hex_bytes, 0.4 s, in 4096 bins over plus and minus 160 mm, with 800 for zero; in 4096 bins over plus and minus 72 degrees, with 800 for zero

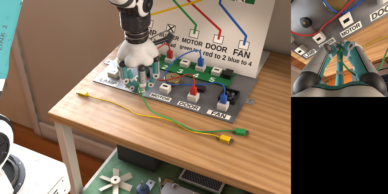R -45 720 958, 0 100 0, -40 0 -91, 8, tips 0 -11 148, 13 -8 148, 7 11 148, -6 11 147, -14 -2 148. Base. Camera 1583, -3 62 78, 100 4 0

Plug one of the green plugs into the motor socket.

8887946487F47F380EFFF800800800800800800800800800800800800800800800800800800
